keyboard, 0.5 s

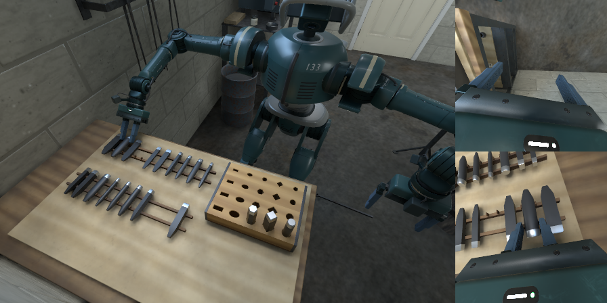R -380 621 631, -26 71 -66, -93 0 36, 33. L 446 550 279, 0 100 0, 85 0 -53, 110. Base. Camera 664, 1 74 67, 100 -1 0

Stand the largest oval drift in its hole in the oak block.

R> f6 x33
